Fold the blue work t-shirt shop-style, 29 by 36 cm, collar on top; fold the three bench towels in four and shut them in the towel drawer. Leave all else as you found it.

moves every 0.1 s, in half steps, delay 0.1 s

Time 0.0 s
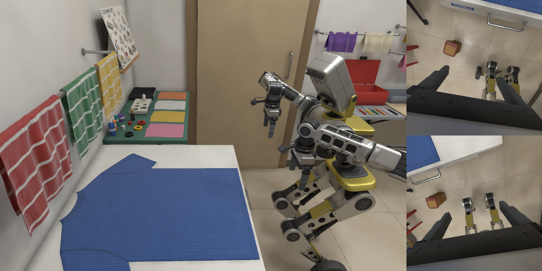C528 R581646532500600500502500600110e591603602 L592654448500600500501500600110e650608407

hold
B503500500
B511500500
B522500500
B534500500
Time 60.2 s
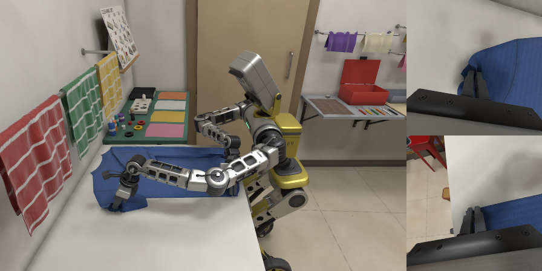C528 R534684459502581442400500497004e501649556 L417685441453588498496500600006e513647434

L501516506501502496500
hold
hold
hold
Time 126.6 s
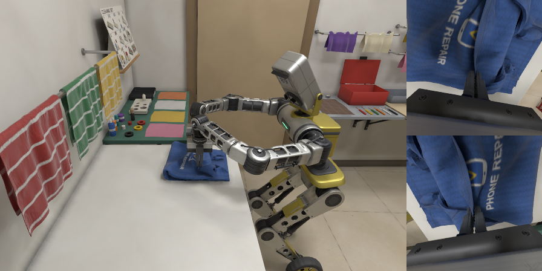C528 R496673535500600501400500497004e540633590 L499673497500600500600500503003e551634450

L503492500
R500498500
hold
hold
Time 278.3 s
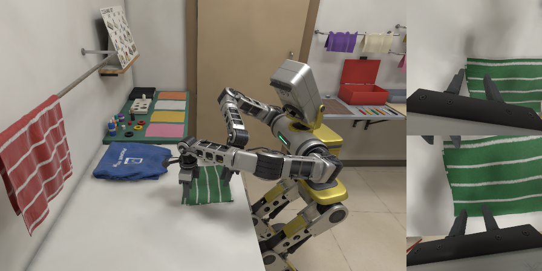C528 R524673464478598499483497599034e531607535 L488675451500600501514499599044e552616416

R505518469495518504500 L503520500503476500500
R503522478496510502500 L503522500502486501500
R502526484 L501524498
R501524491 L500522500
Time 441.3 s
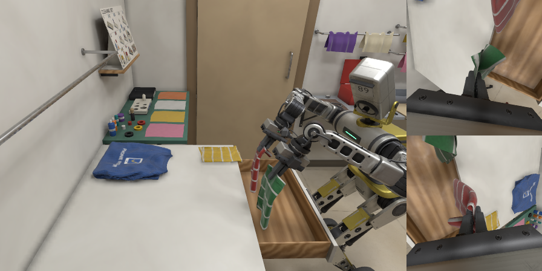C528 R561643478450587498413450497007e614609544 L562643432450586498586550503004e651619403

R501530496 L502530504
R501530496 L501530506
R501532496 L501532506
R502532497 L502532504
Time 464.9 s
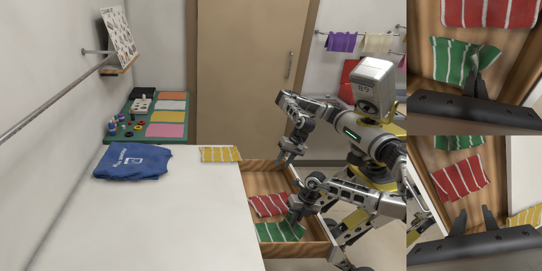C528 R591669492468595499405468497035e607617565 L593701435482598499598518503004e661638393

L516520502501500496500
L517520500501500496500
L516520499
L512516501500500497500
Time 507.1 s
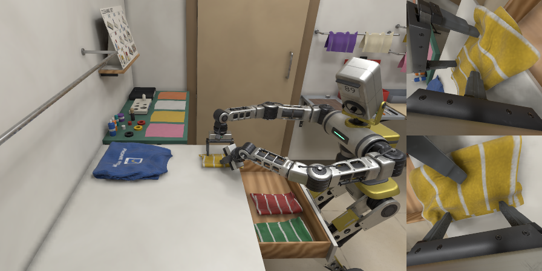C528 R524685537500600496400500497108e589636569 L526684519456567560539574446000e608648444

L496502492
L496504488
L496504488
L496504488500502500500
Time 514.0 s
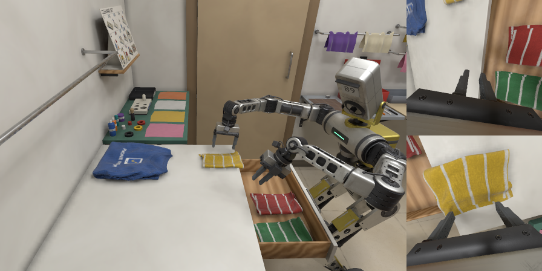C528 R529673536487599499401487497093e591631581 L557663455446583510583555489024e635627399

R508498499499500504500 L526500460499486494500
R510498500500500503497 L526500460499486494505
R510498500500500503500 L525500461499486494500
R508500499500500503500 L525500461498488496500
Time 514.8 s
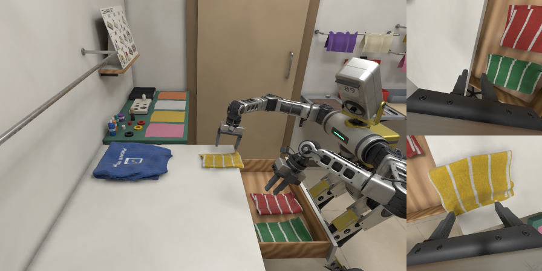C528 R532672536483599500402483497090e592631586 L566663440450587499587550502029e645628392

hold
L500502500
hold
hold
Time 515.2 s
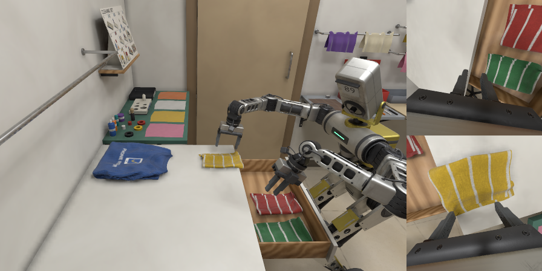C528 R532672536483599500402483497090e592631586 L566663440450587499587550503029e646628392

hold
hold
L500498500
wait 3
R508500499501500506497
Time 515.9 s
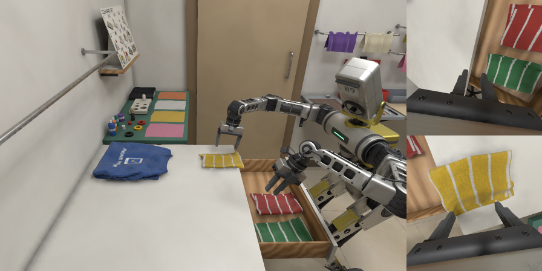C528 R532672536483599500402483497090e592631586 L566663440450587499587550503029e646628392

R518498495500500510494e509496526
R529496494500500514500e510494531
R536496491499500519496e512496535
R538498488499500519500 Le502490501
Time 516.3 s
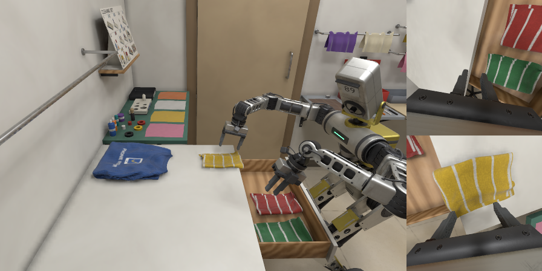C528 R537672535474597500403474497080e593630591 L566663440450587499587550503029e646628392

R536498486499500519496
R535498488499500519500
R534500487499500519496
R531500487499500519500
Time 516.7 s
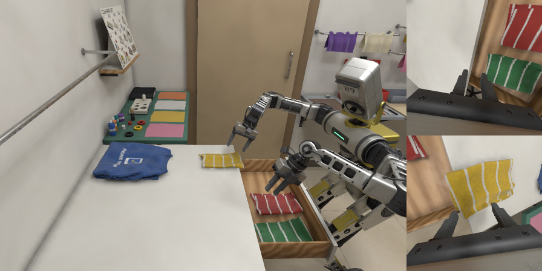C528 R545671532460592499408460497072e596630597 L566663440450587499587550503029e646626392

R531502487499500519500
R530504489499500522500
R528506488500500524495
R525510486500500524500
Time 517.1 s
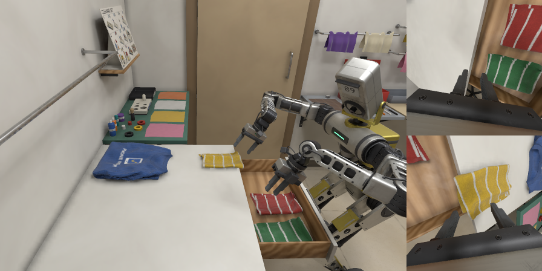C528 R551672529446584499416446498067e597631600 L566663440450587499587550503029e646626392

R525516486500500524500
R524520487499500526500
R522524486499500526496
R520528485500500527500
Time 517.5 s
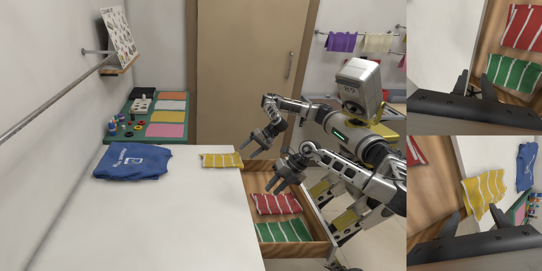C528 R556675526430572498428430498063e597633599 L566663440450587499587550503029e646626392

R520528485499500526500
R515524489499500522500e491516479
R510518492500500514500
R506508495500498507500
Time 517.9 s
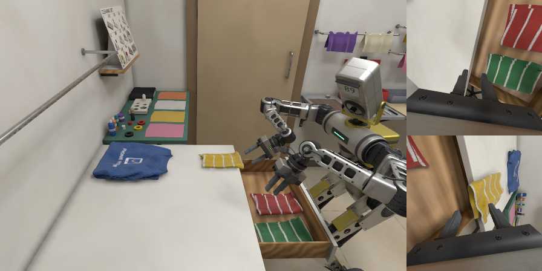C528 R560681523419558498442419498063e595638596 L566663440450587499587550503029e646626392

hold
hold
hold
R497502500
R493504500
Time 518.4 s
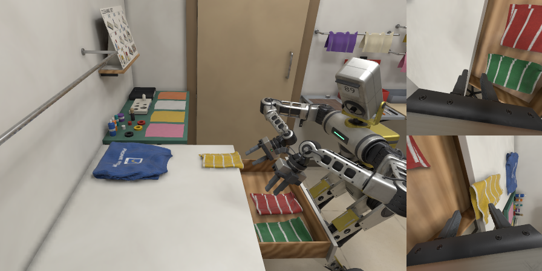C528 R561681523418557497443418498063e594639595 L566663440450587499587550503029e646626392

R490508500
R487510501
R487510501
R487508501
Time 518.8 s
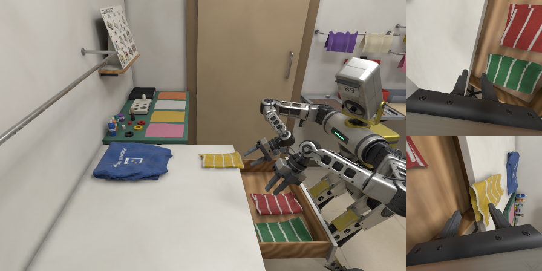C528 R558683523418557498443418498063e594640595 L566663440450587499587550503029e646626392

R488508499
R488508499
R487508501
R486510500
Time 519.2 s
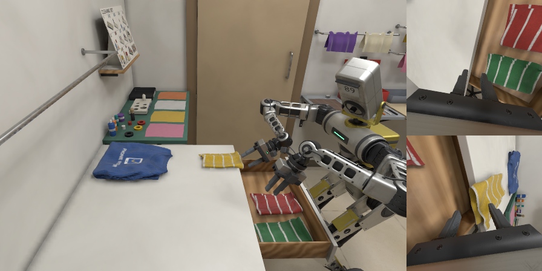C528 R556685523418557498443418498063e595640595 L566663440450587499587550503029e646626392

R487510498
R488510499
R487508501
R487508501
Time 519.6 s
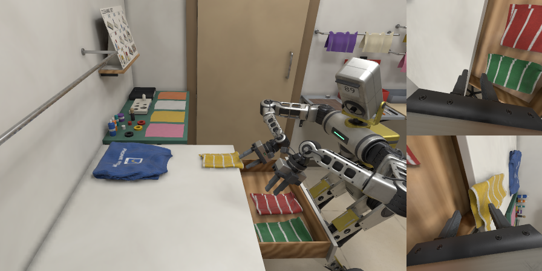C528 R553687523418557498443418498063e595641595 L566663440450587499587550503029e646626392

R487508501500502497500
R488508499
R490506500500500500500
R493506500
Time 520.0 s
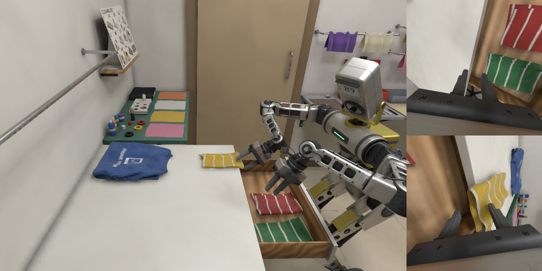C528 R550689523419558498442418499063e595642595 L566663440450587499587550503029e646626392

hold
hold
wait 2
R499498502500500500495
R497498500500500500488
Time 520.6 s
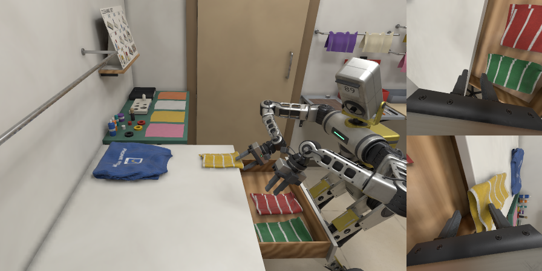C528 R549689523418558498442418498063e595643595 L566663440450587499587550503029e646626392

R497496500
R498496499500500500493
R497496500
R497496500500500500493
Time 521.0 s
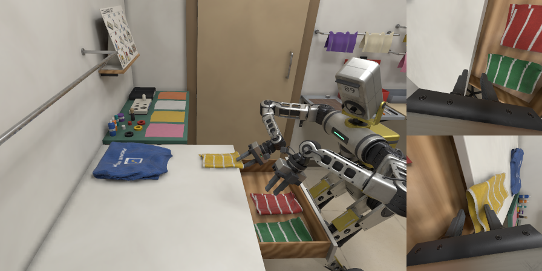C528 R549689523418558498442418498044e595642595 L566663440450587499587550503029e646626392

R497494500
R497494500499500502493
R497496500
R498496499500498500497
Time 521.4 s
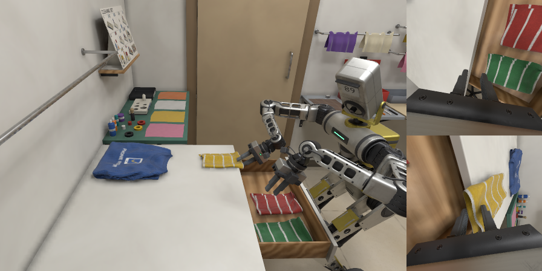C528 R548687523418557498443418499030e595642595 L566663440450587499587550503029e646626392

R497496498
R496496499500500500496
R497496500
R497496500500500500497
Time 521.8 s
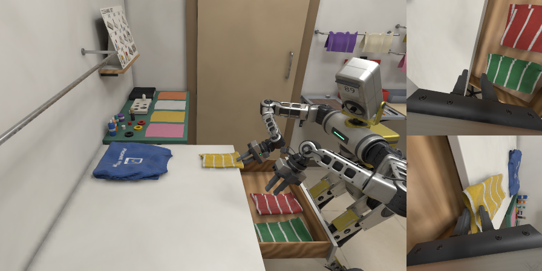C528 R548687523418557497443418498023e595641595 L566663440450587499587550503029e646626392

R497496500
R497496500500500500496
R497496500
R497496500500500500492
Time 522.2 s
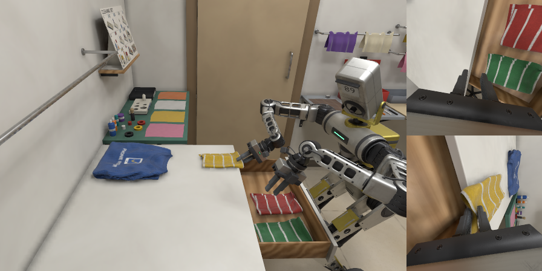C528 R547686523418557497443418498016e595641595 L566663440450587499587550503029e646626392

R497496500
R496496499 L500500500
hold
R496496499
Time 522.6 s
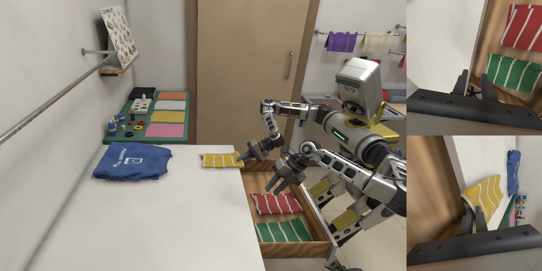C528 R547685523418558497442418498008e595641596 L566663440450587499587550503029e646626392

hold
hold
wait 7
R497496500
R499492502
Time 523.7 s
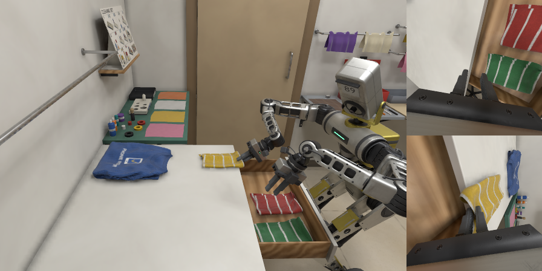C528 R547685523418558497442418498008e595640595 L566663440450587499587550503029e646626392

R500488500
R506488499500502500495
R506486499e498488496
R503486500e500482500
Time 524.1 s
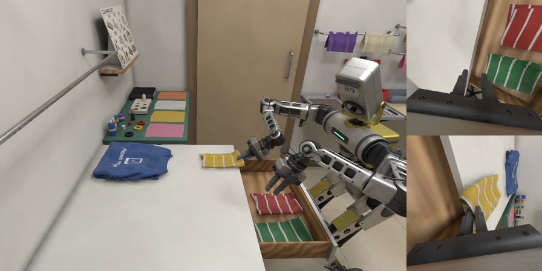C528 R547683523418557498443418499004e595639596 L566663440450587499587550503029e646626392

R503486500500500497500e500490503
R503486500e500492503 Le499498502
R501484498501500496500
R501484498
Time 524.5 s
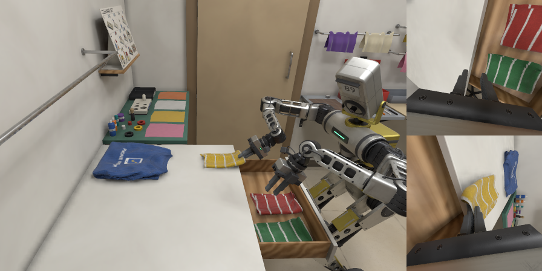C528 R548679523419558498442419499004e595637596 L566663440450587499587550503029e646626392

R501484498
R501486498500500497500
R501488498
R500490500501500498500
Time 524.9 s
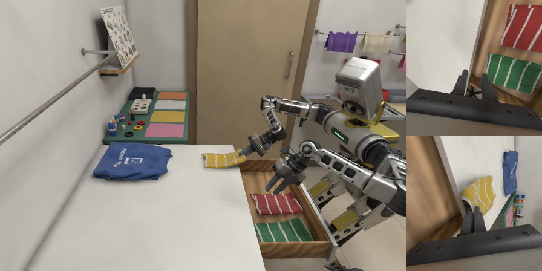C528 R548676523420560498440420499004e595635595 L566663440450587499587550503029e646626392

hold
hold
hold
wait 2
R501494498500498497500
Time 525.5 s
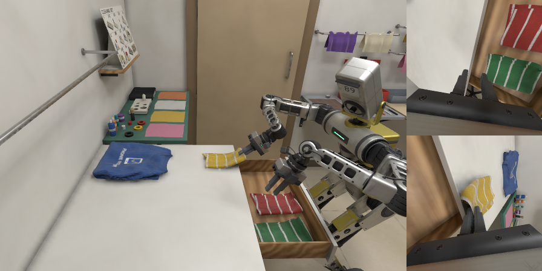C528 R548675523421561498439421499004e595634595 L566663440450587499587550503029e646626392

R501486498501498496500
R500476497500500493500
R501472496500500490500
R502470497500500490500
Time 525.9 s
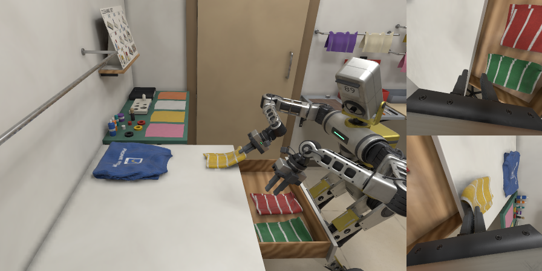C528 R548672522423563498437423498004e595632595 L566663440450587499587550503029e646626392

R504468498501500491500
R505470496501500491500
R503470495500500490500
R503470495500500490500
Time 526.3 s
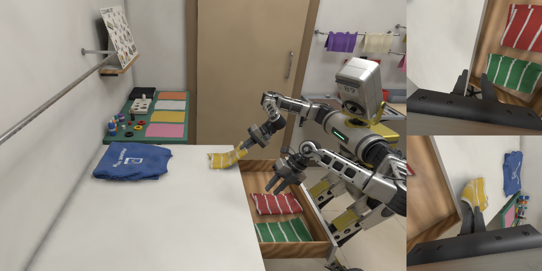C528 R549666522428569498431428498004e595629595 L566663440450587499587550503029e646626392

R503470495500500490500
R505470496501500491500
R505470496501498491500
R505472496500498490500
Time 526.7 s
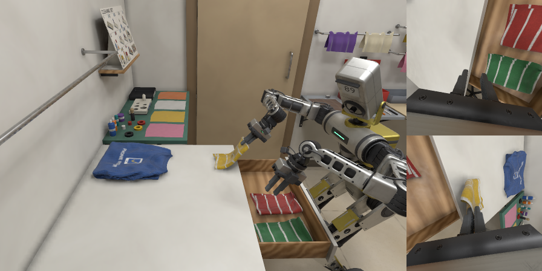C528 R550659521433574498426433498004e595625593 L566663440450587499587550503029e646626392

R505472496500500490500
R506472495501500491500
R506470495501500491500e502476490
R506470495501500491500
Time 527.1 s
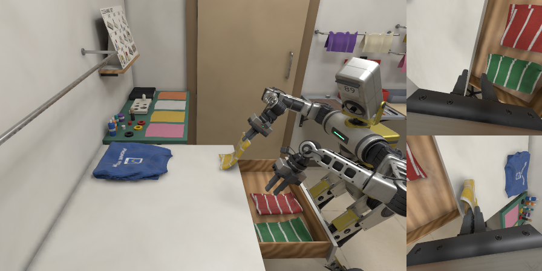C528 R551653520438579498422438497004e595622591 L566663440450587499587550503029e646626392

R508472496500500493500
R509472494499500492500
R509472494500500490500
R509472494501500491500
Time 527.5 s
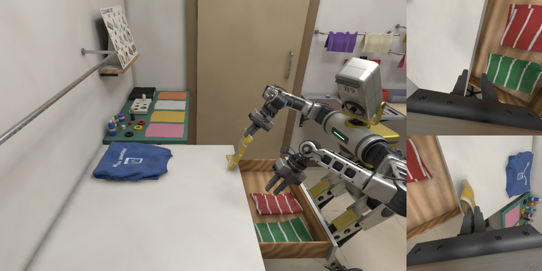C528 R553646519443582497418443497004e595618589 L566663440450587499587550503029e646626392

R509472494501500491500
R509472494501500491500
R512472494500500493500
R512472494500500493500
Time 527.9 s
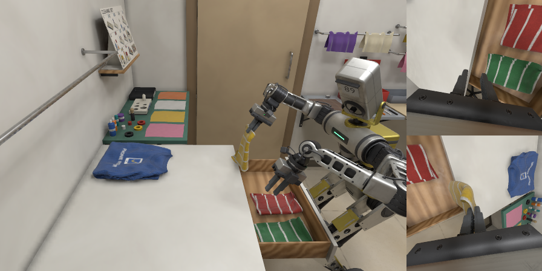C528 R555640517449586498414449497004e596614586 L566663440450587499587550503029e646626392

R512472494501500491500
R509478494500500493500
R507484497499500494500
R503492500
